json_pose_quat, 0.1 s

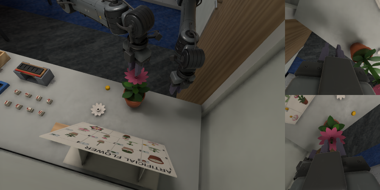R 271 8 271, 0 0 -100, -74 -67 0, 26. L 300 207 161, 0 0 -100, 20 -98 0, 26. Base. Camera 671 -39 731, -52 13 -85, 7 99 11
{"right": {"position": [0.271, 0.008, 0.271], "rotation": [0.002, -0.913, 0.408, 0.000], "gripper": 0.026}, "left": {"position": [0.300, 0.207, 0.161], "rotation": [0.000, -0.995, -0.100, 0.000], "gripper": 0.026}, "base": [0.000, 0.000, 0.000]}

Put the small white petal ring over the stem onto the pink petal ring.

{"right": {"position": [0.281, -0.027, 0.282], "rotation": [0.000, -0.913, 0.408, 0.000]}}
